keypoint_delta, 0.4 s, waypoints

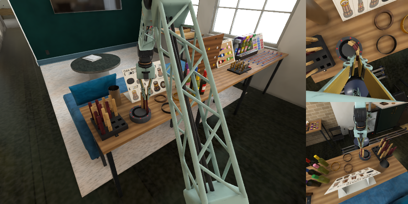R -49 621 912, 0 100 0, 99 0 11, 8. Base. Camera 810, 0 59 80, 100 0 0

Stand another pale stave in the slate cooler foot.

R500500500480501498520501502 B500500500
